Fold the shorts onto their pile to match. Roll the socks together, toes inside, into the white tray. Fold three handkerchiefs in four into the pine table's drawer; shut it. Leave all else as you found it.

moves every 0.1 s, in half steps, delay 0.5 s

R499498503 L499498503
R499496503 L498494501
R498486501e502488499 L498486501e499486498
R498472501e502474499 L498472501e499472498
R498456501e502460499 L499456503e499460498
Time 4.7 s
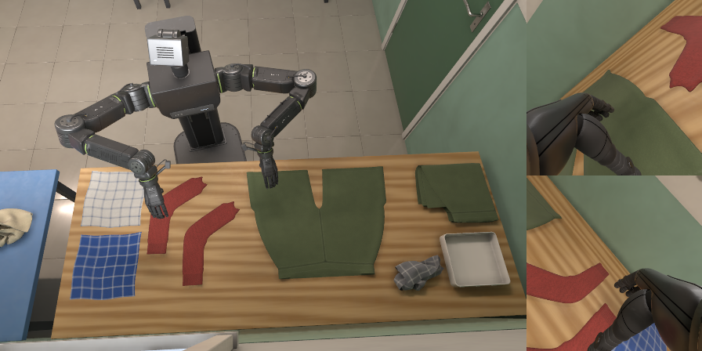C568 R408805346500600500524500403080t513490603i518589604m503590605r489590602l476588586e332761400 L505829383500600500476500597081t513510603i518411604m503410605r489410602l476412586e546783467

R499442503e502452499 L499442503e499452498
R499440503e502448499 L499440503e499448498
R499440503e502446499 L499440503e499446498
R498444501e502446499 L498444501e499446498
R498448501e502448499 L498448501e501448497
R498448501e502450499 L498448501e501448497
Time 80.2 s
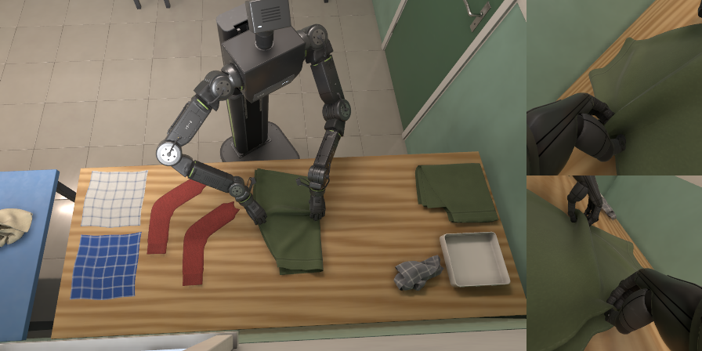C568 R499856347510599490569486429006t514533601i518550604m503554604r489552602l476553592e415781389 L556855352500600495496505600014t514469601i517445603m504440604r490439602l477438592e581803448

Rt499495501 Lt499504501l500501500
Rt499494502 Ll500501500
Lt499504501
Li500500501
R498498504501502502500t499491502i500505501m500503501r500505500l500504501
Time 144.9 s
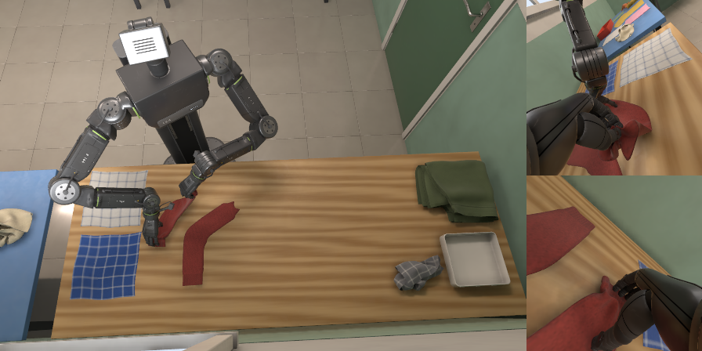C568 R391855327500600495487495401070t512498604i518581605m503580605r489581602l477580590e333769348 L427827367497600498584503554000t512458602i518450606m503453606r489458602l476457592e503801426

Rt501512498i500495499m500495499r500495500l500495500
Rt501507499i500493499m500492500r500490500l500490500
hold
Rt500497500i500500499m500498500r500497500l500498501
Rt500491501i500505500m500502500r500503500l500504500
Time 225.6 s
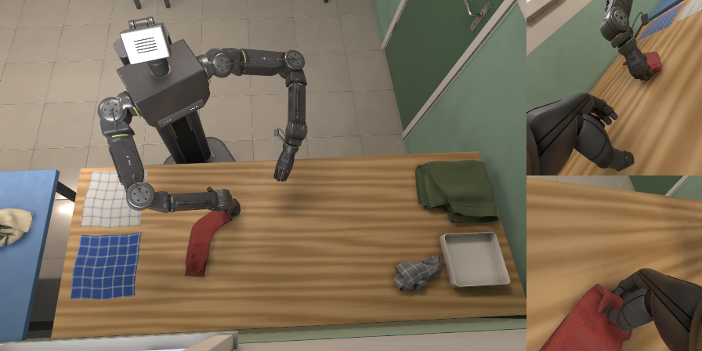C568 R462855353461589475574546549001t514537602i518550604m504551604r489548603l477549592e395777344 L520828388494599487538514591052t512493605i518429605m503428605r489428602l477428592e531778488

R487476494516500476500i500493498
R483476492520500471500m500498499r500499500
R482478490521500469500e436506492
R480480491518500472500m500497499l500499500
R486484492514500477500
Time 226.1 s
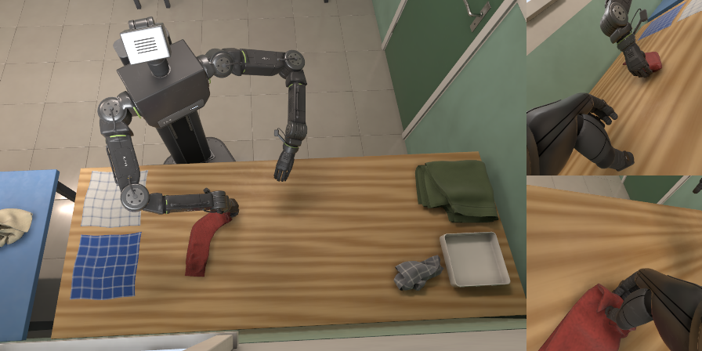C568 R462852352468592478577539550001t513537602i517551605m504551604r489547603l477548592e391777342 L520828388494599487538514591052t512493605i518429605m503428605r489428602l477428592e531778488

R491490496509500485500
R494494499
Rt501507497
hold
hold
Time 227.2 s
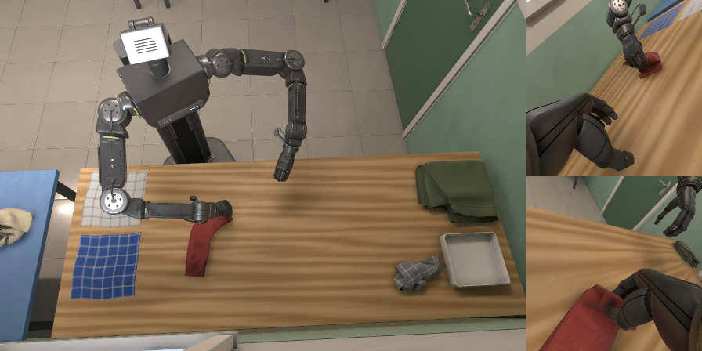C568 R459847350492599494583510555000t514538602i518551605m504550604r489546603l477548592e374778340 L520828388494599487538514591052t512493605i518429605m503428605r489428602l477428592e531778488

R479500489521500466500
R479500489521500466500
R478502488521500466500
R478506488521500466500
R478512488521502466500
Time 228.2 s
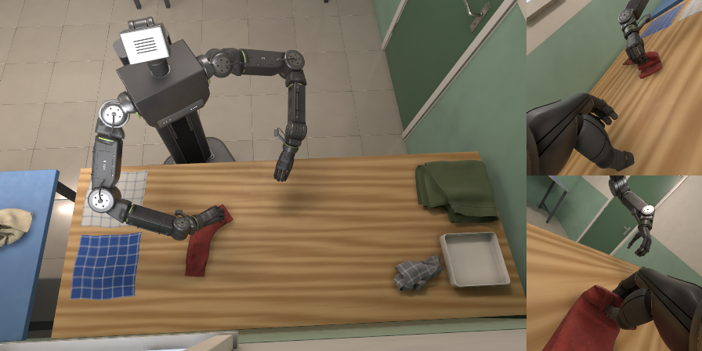C568 R454847347530593520578464552000t514538602i518551605m504550604r489546603l477547592e358791347 L520828388494599487538514591052t512493605i518429605m503428605r489428602l477428592e531778488

R483514492512500481500
R487510494509500485500
hold
R496504500
hold
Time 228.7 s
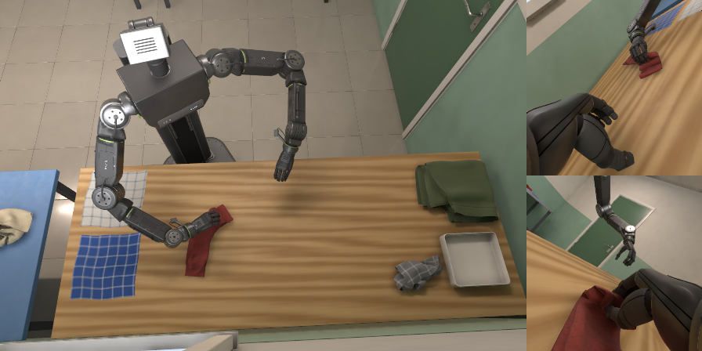C568 R450850344550581533567441544000t514538602i518551605m504550604r489546603l477547592e356800354 L520828388494599487538514591052t512493605i518429605m503428605r489428602l477428592e531778488

R498500501
hold
hold
R496500500502500499500
R493502497501500497500
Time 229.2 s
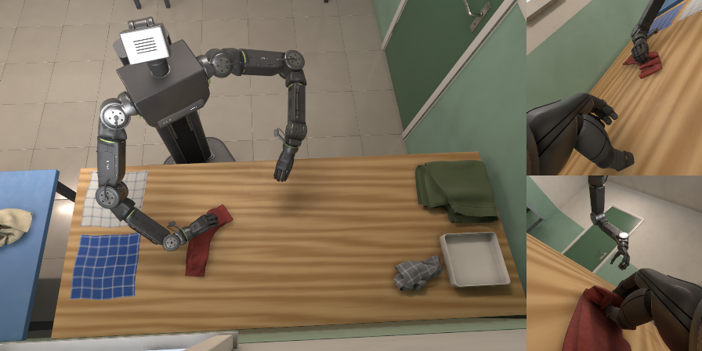C568 R448852343556574537562433541000t514538602i518551605m504550605r489546603l477547592e358803356 L520828388494599487538514591052t512493605i518429605m503428605r489428602l477428592e531778488

R491504496502500496500
R488506496502500496500
R487506494502500496500
R487504494502500496500
R487502494
R487502494501500497500
R487502494501500497500
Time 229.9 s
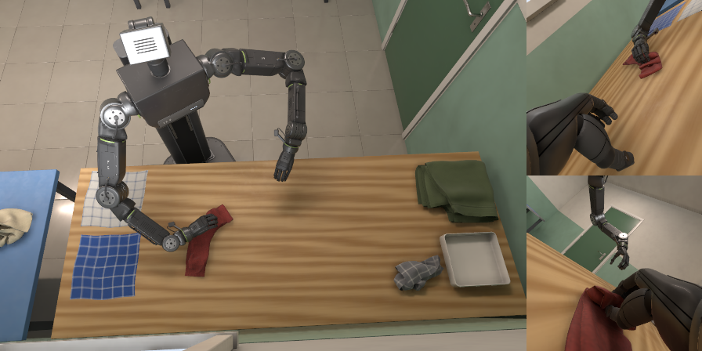C568 R448852343557574537562432540000t514538602i518551605m504550605r489546603l477547592e358804356 L520828388494599487538514591052t512493605i518429605m503428605r489428602l477428592e531778488

R490502495
hold
hold
hold
R498498501496500505500
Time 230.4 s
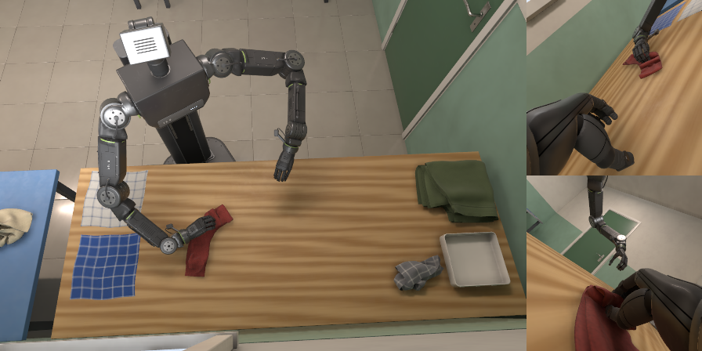C568 R445853341558572538560430539000t514538602i518551605m504550605r489546603l477547592e359805357 L520828388494599487538514591052t512493605i518429605m503428605r489428602l477428592e531778488

R497496502493500511500
R497494502489500516500t500502499i500494498m500498499r500501500l500501500
R498494501487500520500t499494501i500499499m500501500r500505500l500505500
R498492501484500524500t499489503i500502501m500502501r500507500l500506500
R498492501485500526500t499488503i500503501m500503501l500507500
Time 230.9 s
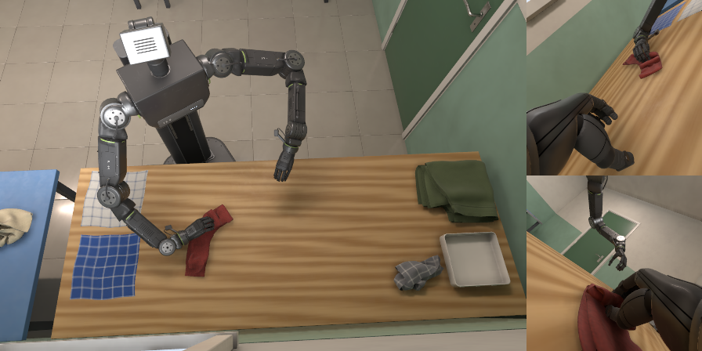C568 R444854340559571538560430539000t514538602i518551605m504550605r489546603l477547592e359805357 L520828388494599487538514591052t512493605i518429605m503428605r489428602l477428592e531778488

R497494499484500527500t500488502i500506501m500505501r500506500l500506500e488464477
R497494499482500525500t500495501i500502500m500502500r500502500l500503500
R493496497482500525500t500492500i500505500m500505500r500505500l500505500
R492496498484500527500t500496500i500501500m500501500r500501500l500502500
R491496496482500528500t500490500i500506500m500506500r500506500l500507500
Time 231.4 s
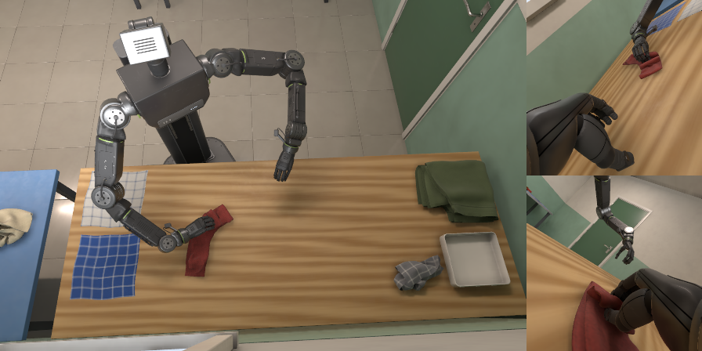C568 R444853340547583531569444545010t513529604i518552606m504552605r489552603l477553592e354800354 L520828388494599487538514591052t512493605i518429605m503428605r489428602l477428592e531778488

R491496496480500529500t500495500i500501500m500501500r500502500l500502500
R491496496481500530500t500490500i500506500m500507500r500507500l500506500
R491494496479500531500t500495500i500502500m500502500r500502500l500501500
R493490497479500534500t500494500i500506500m500506500r500506500l500505500
R493486497479500534500t500501500i500502500m500502500r500502500l500502500e518456475
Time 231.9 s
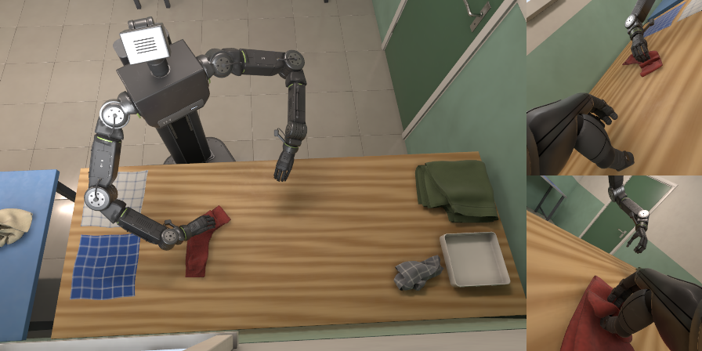C568 R442853339532593521578462551022t513522604i518556606m504556605r489557603l477559592e353794350 L520828388494599487538514591052t512493605i518429605m503428605r489428602l477428592e531778488

R496480498482500528500t500499500i500504500m500504500r500504499l500504500e517460478
R498476501487500520500t500501500m500502500e513466483
R500470504491500512500
R503466505495500510500
R503464505495500508500
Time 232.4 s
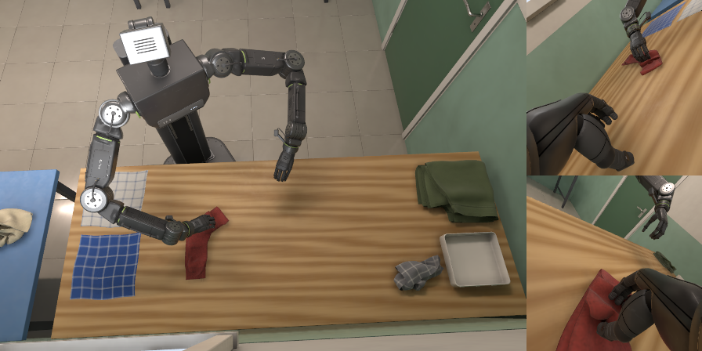C568 R440852338509599506583489554037t513513604i518563606m504563605r489563603l477565592e353787346 L520828388494599487538514591052t512493605i518429605m503428605r489428602l477428592e531778488

R503470505
R501480502498500504500
hold
hold
hold
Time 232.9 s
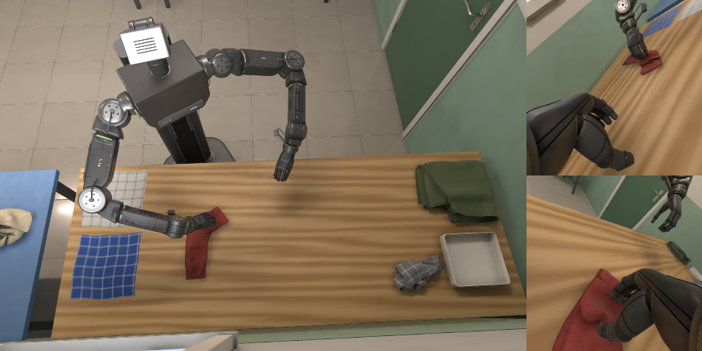C568 R440847338496600497584505554039t513514604i518565606m503565605r489566602l476567592e355780343 L520828388494599487538514591052t512493605i518429605m503428605r489428602l477428592e531778488

R512500512500498500500t500499500
R525502522501496497500t500498500i500501500m500501500r500501500l500501500
R539504532501494497500
R546506537501492497500i500502500m500502500l500502500
R551506541502492499500
R551510541502492499500t500499500r500501500
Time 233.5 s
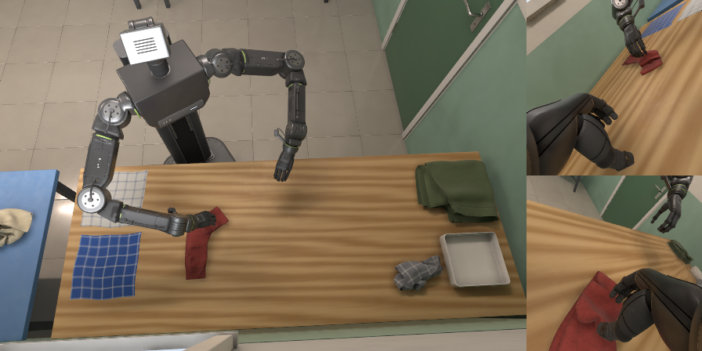C568 R440844338494600496584507554039t513514604i518566606m503566605r489566602l476568592e356777342 L520828388494599487538514591052t512493605i518429605m503428605r489428602l477428592e531778488

R547516539502492499500e552512501
R542524533499492498500
R533534527499494498500
R523544519
R513542513
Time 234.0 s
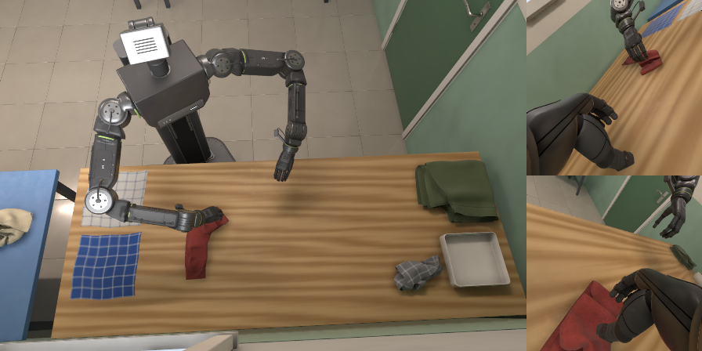C568 R448845344495600496581506558043t513512604i518567606m503567605r489567602l476569592e363780341 L520828388494599487538514591052t512493605i518429605m503428605r489428602l477428592e531778488

R504532507
R499520503
R498514501
hold
hold
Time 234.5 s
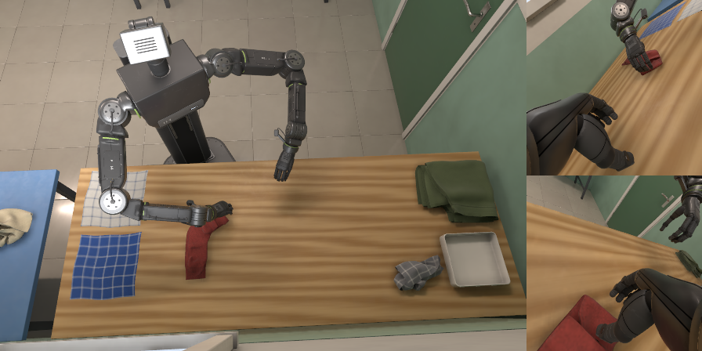C568 R457851351495600497578506562044t513511604i518567606m503568605r489568602l476569592e372783342 L520828388494599487538514591052t512493605i518429605m503428605r489428602l477428592e531778488

hold
R496504498t500501500i499500500r500498501l500498500
R494504499498500501500t500506500i499497500m500499500r500493501l500494500
R493504497498500504500t501511499i499494499m500497499
R493504497
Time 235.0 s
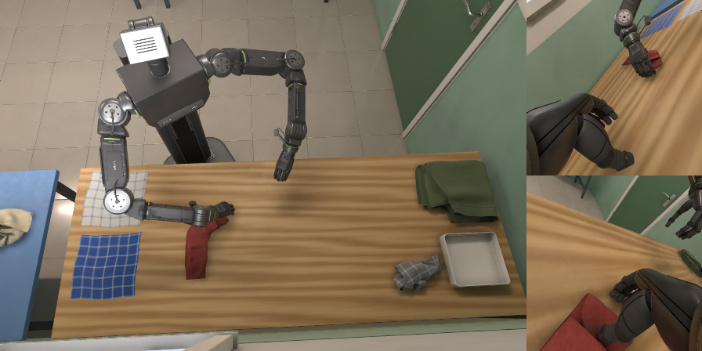C568 R458855351496600497578505562044t512511604i518567606m504567605r489568602l476569592e374786344 L520828388494599487538514591052t512493605i518429605m503428605r489428602l477428592e531778488

R492504495498500504500t501513498i500491499m500495499r500497500l500497500
R492504495498500504500t500508499r500497500l500496500
R491504496496500505500t500509498i500493499m500495500r500497500
R491504496t501509498i500493499m500495500r500496500l501496500
Ri500493499m500495500l501496500
R492502495497500502500t501506499i500495500r500497500
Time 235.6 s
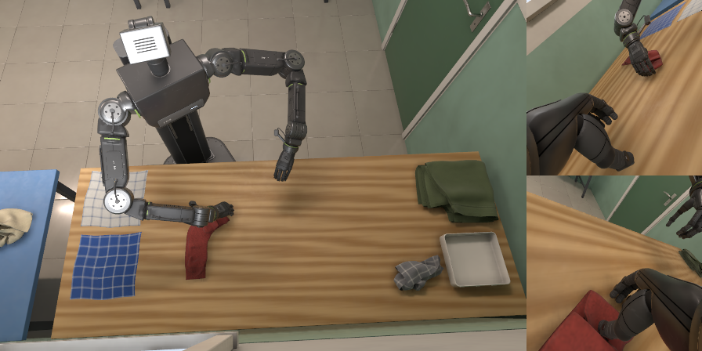C568 R457855351495600496578506562032t513519604i517564605m504565604r489561603l476564592e374786343 L520828388494599487538514591052t512493605i518429605m503428605r489428602l477428592e531778488

R492502495498500504500t500505499i500496500m500496500r500496500l500496500
R491502496496500505500i500496500
R491502496496500505500t500504499i500496499m500497500r500496500l500496500
R491502496496500505500t500504499i500496499m500497500
R491502496496500505500r500497499l500497500
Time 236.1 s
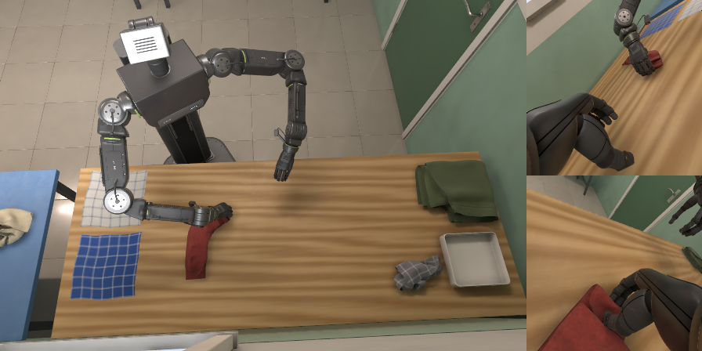C568 R457856350493600494578509562014t514530602i517555604m504558604r489557603l477559592e374785343 L520828388494599487538514591052t512493605i518429605m503428605r489428602l477428592e531778488

R493502497496500505500m500498500
R494502499496500505500t500503499i500496499m500498500r500498500l500498500
Rt500504499r500498500
hold
Rm500499500l500499500
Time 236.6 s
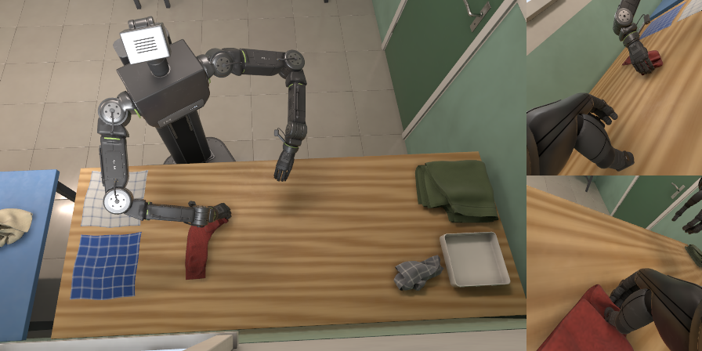C568 R455856349490599492578513562004t514535601i517550603m504553604r489552603l477553592e374784343 L520828388494599487538514591052t512493605i518429605m503428605r489428602l477428592e531778488

Rt500504499i500496500m500498500r500499500l500499500
hold
Rt500505499i500495499r500499500l500499500
Rt500506498m500497499r500498500l500498500
Ri500494498
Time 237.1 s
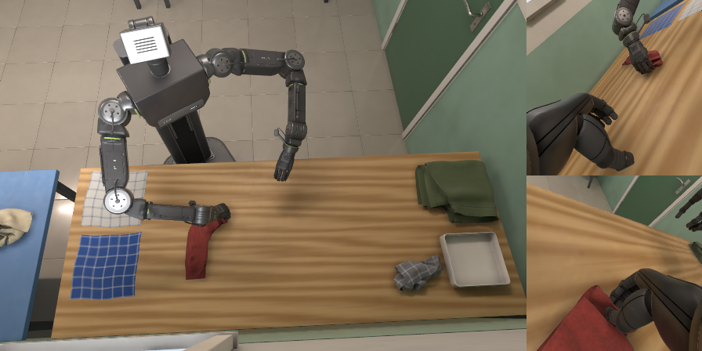C568 R455856349487599490577516561002t514535601i518550604m504551604r489549602l477550592e374784343 L520828388494599487538514591052t512493605i518429605m503428605r489428602l477428592e531778488

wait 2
R492498498
R491494496r500499500
R487488494502500499500
R486482492t500507498l500499500
R486480492502500496500
R486480492502500496500
R486480492506500491500i499494498m500497499r501499500
R485480491509500488500t500507497
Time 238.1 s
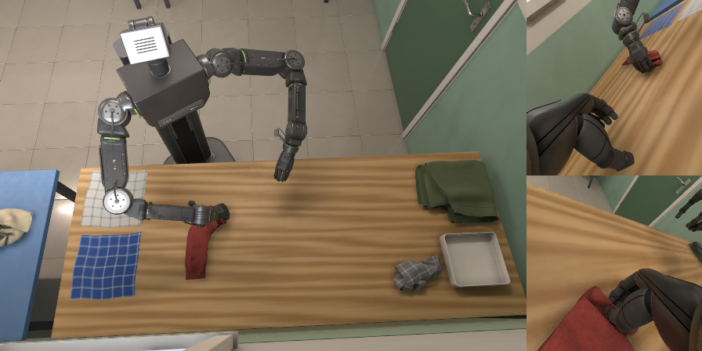C568 R454855348487599490577516561002t514535602i518549604m504550604r489547602l477548592e374784342 L520828388494599487538514591052t512493605i518429605m503428605r489428602l477428592e531778488

R485478491513500483500
R485478491513500483500r500499500
R488480491512500485500i500493498
R489486493509500488500e482500502
R492490495506500491500l500499500
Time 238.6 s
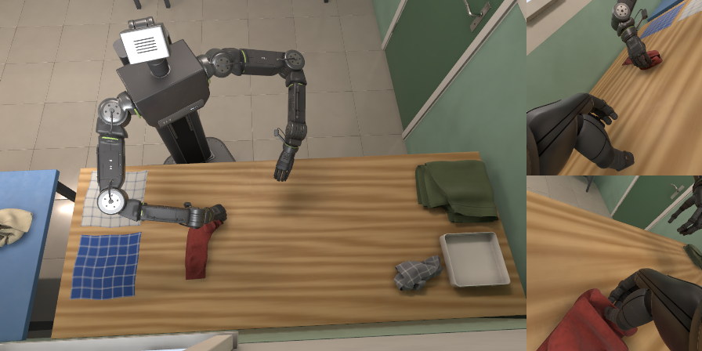C568 R452851347491599493578512562001t514535602i518549604m503549604r489546602l477547592e370782342 L520828388494599487538514591052t512493605i518429605m503428605r489428602l477428592e531778488

hold
Rt500508497
hold
hold
hold
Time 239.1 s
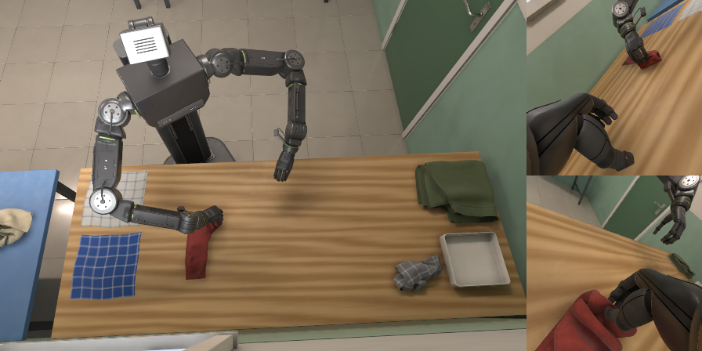C568 R450847345502600501578498562001t514535602i518549605m503549604r490545602l477547592e363783342 L520828388494599487538514591052t512493605i518429605m503428605r489428602l477428592e531778488

hold
R499500503
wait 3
R494498499504500495500
R490496495510500489500
R482494490515498482500
R480492487517498478500
R476494484519498474500
R476496484521498473500
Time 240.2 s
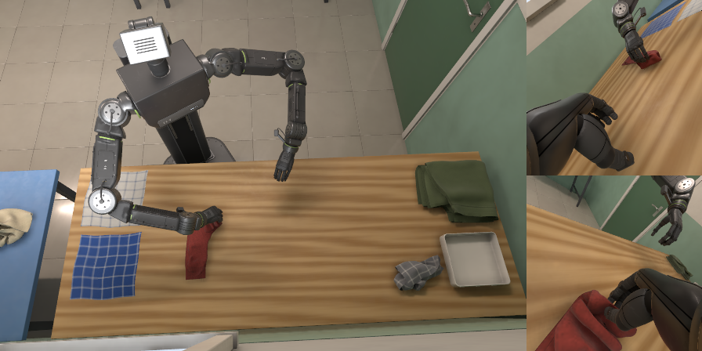C568 R450847345503600502578496562001t514535602i518549605m503549604r490545602l477546592e362783343 L520828388494599487538514591052t512493605i518429605m503428605r489428602l477428592e531778488

R476498484521498473500i499493498
R476500484521498473500
R476504484523498472500
R475508482524498471500m500497499r500499500
R476512484524498471500
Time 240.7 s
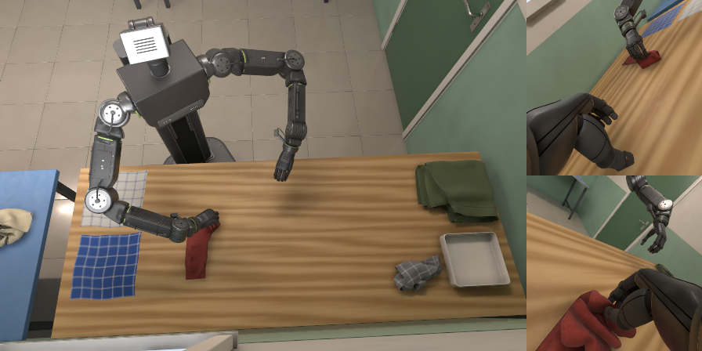C568 R446846342518597515575476561001t514535602i518549605m503549604r490545602l477546592e357787345 L520828388494599487538514591052t512493605i518429605m503428605r489428602l477428592e531778488

R479514485523498472500
R481516488520498476500m500496499
R485516491517498478500
R488516491513498483500l500499500
R490514495510498486500t501508497i500492497
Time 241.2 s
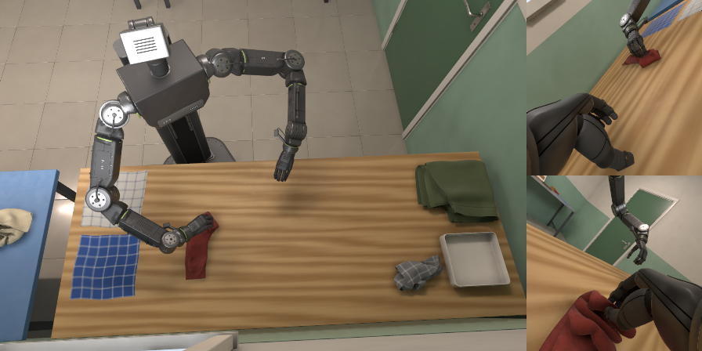C568 R442847339537587531567451556001t514536602i518549605m503549604r490544603l477546592e356794350 L520828388494599487538514591052t512493605i518429605m503428605r489428602l477428592e531778488

R493508497507498493500
R496504500
hold
hold
R498498501
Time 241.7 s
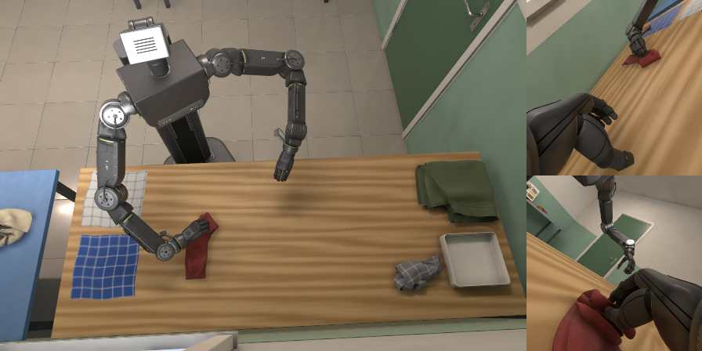C568 R440849337549577542558436550000t514536602i518549605m503548605r490544602l477546592e360799352 L520828388494599487538514591052t512493605i518429605m503428605r489428602l477428592e531778488

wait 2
R497500499498500501500
R495502496497498502500
R492504495494498506500e505490490
R491504494493496507500e505488490
R491506494493496507500e504488491
R491506494493496507500
R491506494494498506500
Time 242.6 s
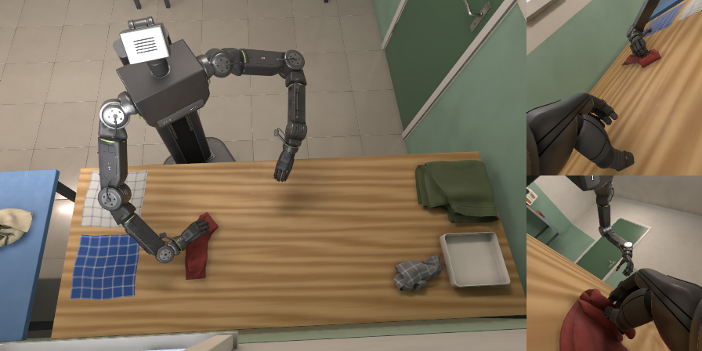C568 R439850336550575544556434549000t514535602i518548605m503548605r490544602l477545592e363800352 L520828388494599487538514591052t512493605i518429605m503428605r489428602l477428592e531778488

R492504495494498506500
Rt500509497
hold
hold
Rr500499500
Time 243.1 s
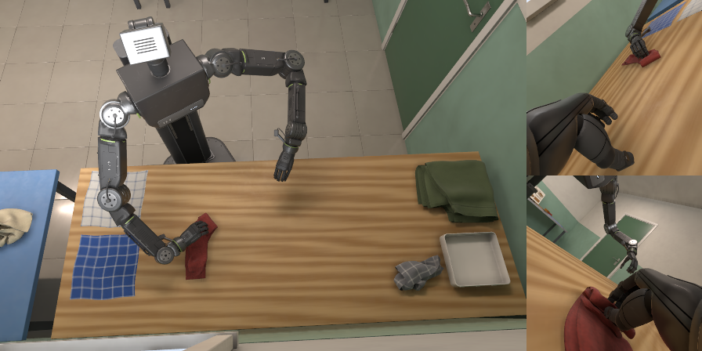C568 R438852335545579542558438554000t514535602i518548605m503548605r490544603l477545592e363798351 L520828388494599487538514591052t512493605i518429605m503428605r489428602l477428592e531778488

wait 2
R498500501496500505500t500507497i499493498
R498498501492500510500t500506498
R497498499487498513500t500503499i499495499m501498500r500501499l500501500
R497498499486498516500t499497500i500500499m500501500r500505500l500505500
R497498499484498517500t499491501i500504500m500504500r500507499l500508500
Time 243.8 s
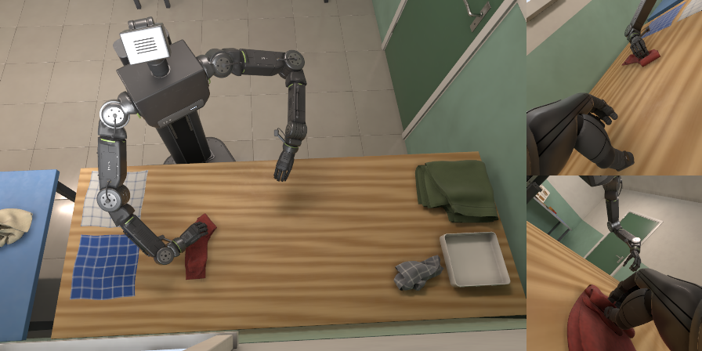C568 R437852334543581540559441556000t514536603i518548605m503548605r490544603l477545592e363798350 L520828388494599487538514591052t512493605i518429605m503428605r489428602l477428592e531778488

R497498499483498518500t499493501i500503500m500502500r500506500l500505500
R497498499483498518500t499490501i500507500m500507500r500508500l500506500
R494498499483498518500t500495501i500505500m500505500r500505500l500505500
R493498497483500518500t500493501i500509500m500509500r500507500l500507500
R492496495483500518500t500498500i500505500m500505500r500503500
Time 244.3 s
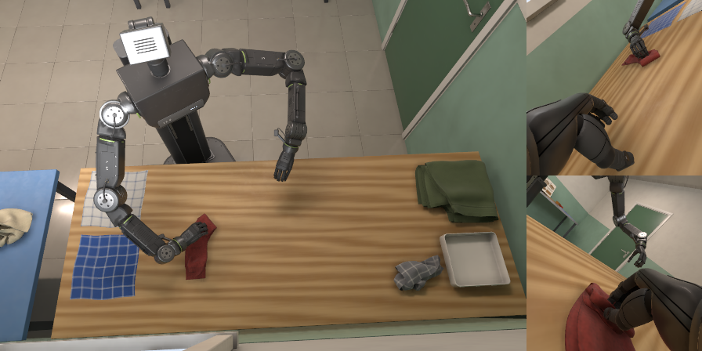C568 R437853334536587534563450560003t513533603i518549605m503549605r490546602l477548592e361796349 L520828388494599487538514591052t512493605i518429605m503428605r489428602l477428592e531778488

R492496495483500518500t500494500i499508500m501508500r500506500l500507500
R491496494484500517500t500497500i499504500m501504500r500503500l500503500
R492498495485500514500t500494500i499507499m501507500r500506500l500506500
R493498497488500512500i500505499m500505500
R494498499
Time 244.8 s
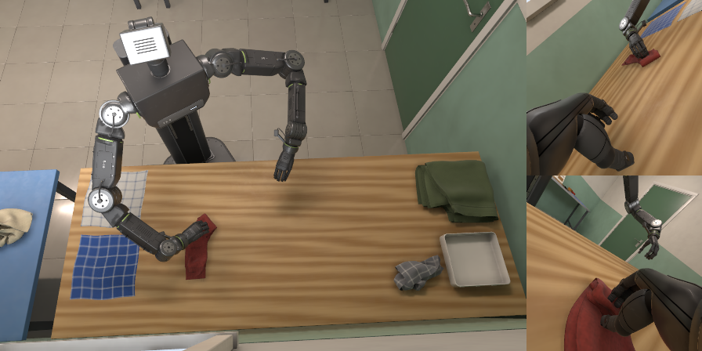C568 R436852333524594523567467566023t512523605i518558605m503558605r490556602l477557592e358792347 L520828388494599487538514591052t512493605i518429605m503428605r489428602l477428592e531778488

hold
Ri501497501m499500500
Ri501496501m499499500
Ri500495501m500498501
Rm500497500
